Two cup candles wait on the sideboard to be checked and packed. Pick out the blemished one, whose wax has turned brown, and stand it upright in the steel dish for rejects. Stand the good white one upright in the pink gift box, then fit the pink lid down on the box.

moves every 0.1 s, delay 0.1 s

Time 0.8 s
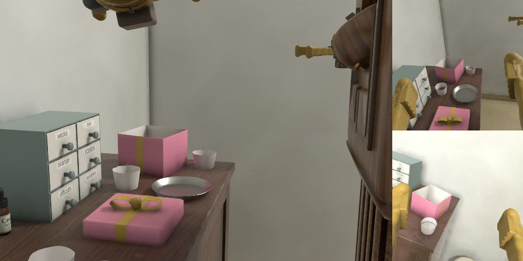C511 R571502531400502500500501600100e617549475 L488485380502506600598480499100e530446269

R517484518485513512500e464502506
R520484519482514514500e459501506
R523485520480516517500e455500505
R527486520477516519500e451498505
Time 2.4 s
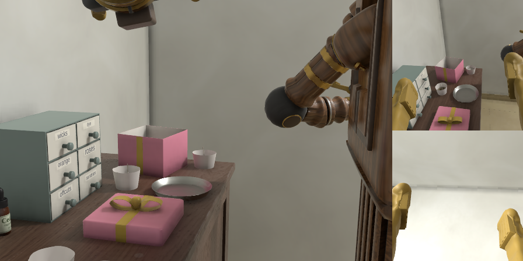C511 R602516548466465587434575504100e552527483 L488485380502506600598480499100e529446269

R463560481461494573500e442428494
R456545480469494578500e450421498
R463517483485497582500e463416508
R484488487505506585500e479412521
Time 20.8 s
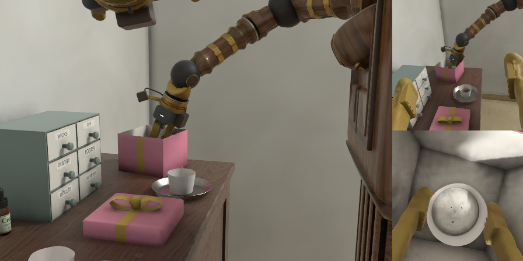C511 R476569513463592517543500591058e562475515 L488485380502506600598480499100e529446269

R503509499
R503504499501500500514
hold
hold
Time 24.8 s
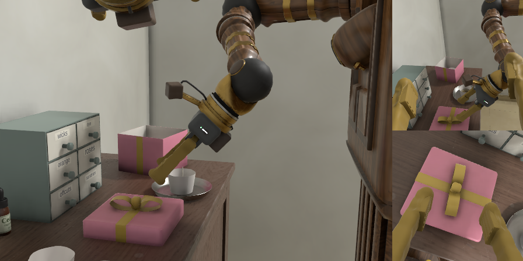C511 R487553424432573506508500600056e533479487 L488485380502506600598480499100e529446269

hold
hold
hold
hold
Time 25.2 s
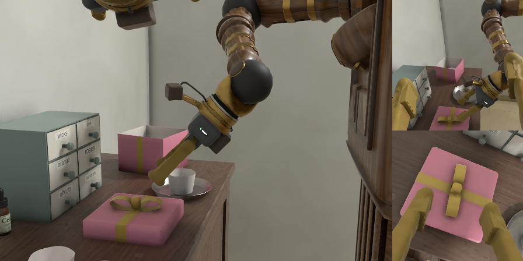C511 R487553424432573506508500600056e533479487 L488485380502506600598480499100e529446269

R497504500
R491510501
R483520501
R477527502
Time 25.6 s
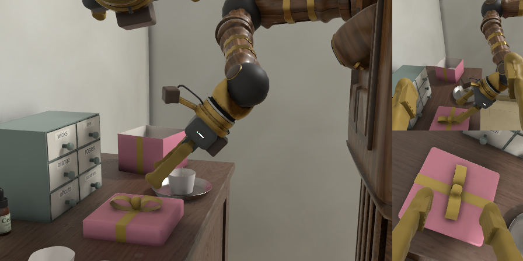C511 R484556424432573506508500600056e532481486 L488485380502506600598480499100e529446269

R476528502
R478526503
R483520502
R488514501
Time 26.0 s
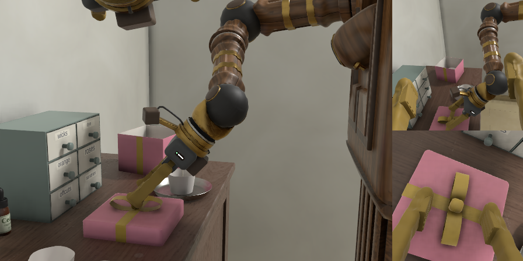C511 R476565425432573506509500600056e532486484 L488485380502506600598480499100e529446269

R494508500
hold
hold
R501500500500500500460
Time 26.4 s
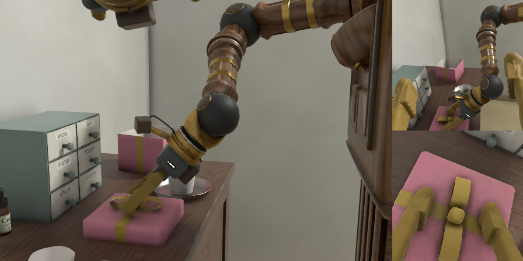C511 R474567425432573506508500600056e531487483 L488485380502506600598480499100e529446269

R502499500500500500460
R502499500500500500460
R502499500500500500475
hold
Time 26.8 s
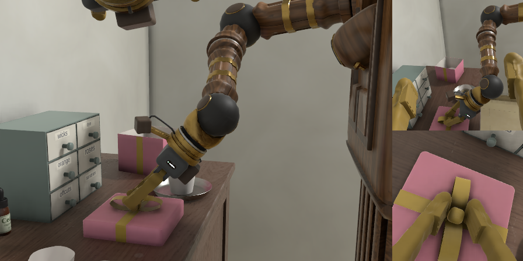C511 R474567425432573506508500600016e531487483 L488485380502506600598480499100e529446269

hold
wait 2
R502493499
R502484499
R502468500
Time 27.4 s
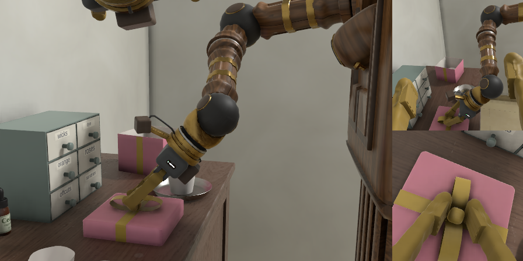C511 R474566425432573506508500600016e531486484 L488485380502506600598480499100e529446269

R503455504
R505446513500501500500
R508445523500502500500
R512453538500503501500
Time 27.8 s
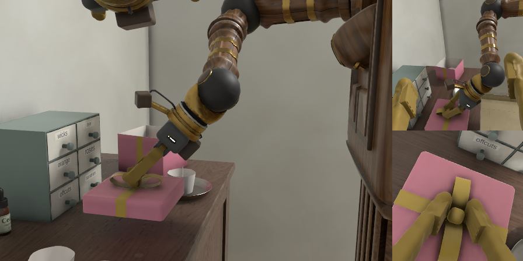C511 R475552428432573506509500600016e534475489 L488485380503506600598480499100e529446269

R515465550500503501500
R517478559500504501500
R517487564500504501500
R516492566500505502500
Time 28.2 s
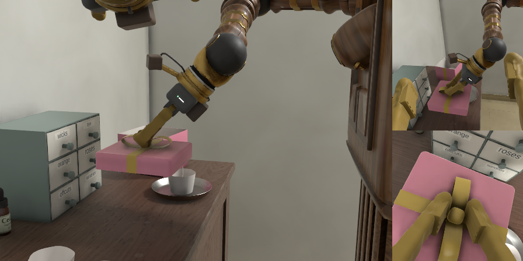C511 R479541444431572508512501599016e547468504 L488485380503506600598480499100e529446269

R513494566500505502500
R510494567499505502500
R506495567499505501500
R501494568500505501500
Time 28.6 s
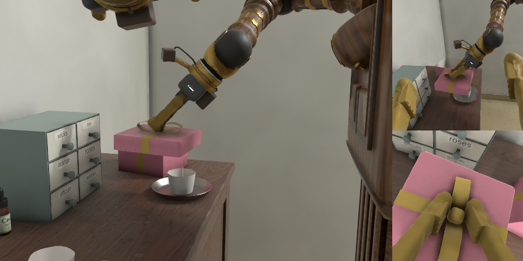C511 R482539466430571511517502598016e565467517 L488485380503506600598480499100e529446269

R498494568500505502500
R494494568500505502500
R491494567499504502500
R488495565499504502500
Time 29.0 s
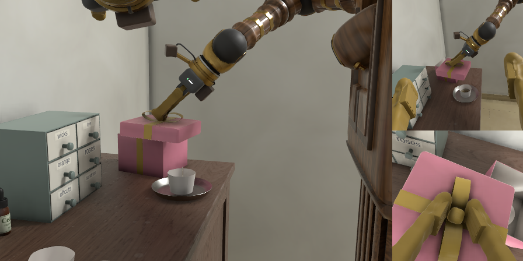C511 R480537488430570514522503597016e579467522 L488485380503506600598480499100e529446269

R487496562500504502500
R489499555500505502500
R492501545500504501500
R495504531500503501500
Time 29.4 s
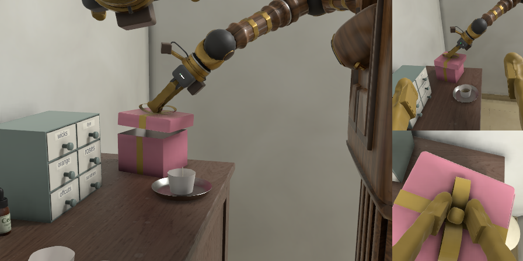C511 R476537508429568516527504596016e583467523 L488485380502506600598480499100e529446269

R498506519500502501500
hold
R502503503500501500500
hold
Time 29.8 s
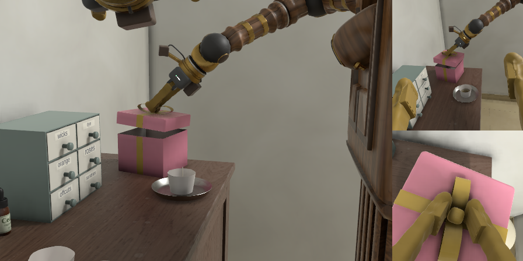C511 R474539514429568518529505596016e583468523 L488485380502506600598480499100e529446269

hold
hold
hold
hold
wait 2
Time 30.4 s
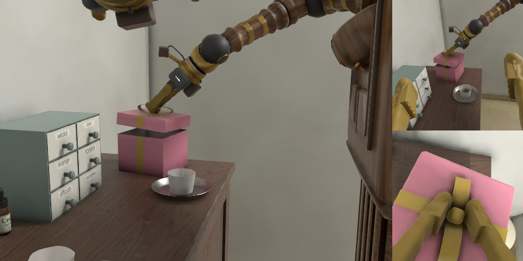C511 R474539514429568518529505596016e583468523 L488485380502506600598480499100e529446269

R503501500
R503503500
R503505501499500500500
R503506500
R503506500
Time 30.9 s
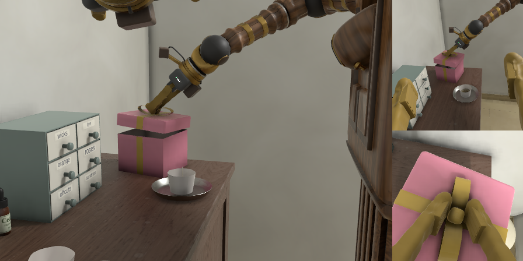C511 R474540514429568518529505596016e583469523 L488485380502506600598480499100e529446269

R503506499
R501505499
R500503499
R500502499
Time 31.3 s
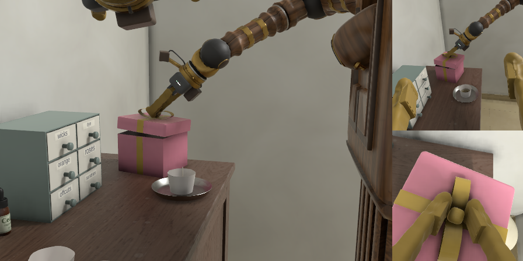C511 R474542514429568517529506596016e582469523 L488485380502506600598480499100e529446269

R500502499
R500502499
R500503499501500498500
R501504498502500497500
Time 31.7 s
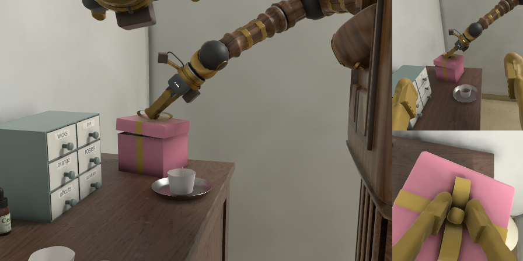C511 R474543514429568517529506596016e581470523 L488485380502506600598480499100e529446269

R501505499502500495500
R501506499502500495500
R501507499502500495500
R502507499501500496500
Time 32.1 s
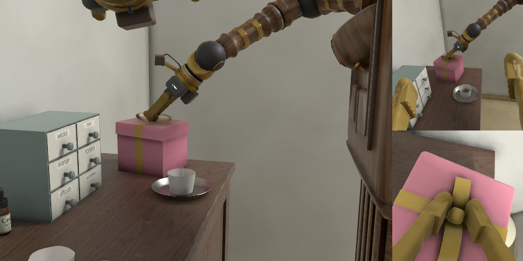C511 R473545514432571519529502596016e577468522 L488485380502506600598480499100e529446269

R503507499
R503507500
R503507500
R503507500
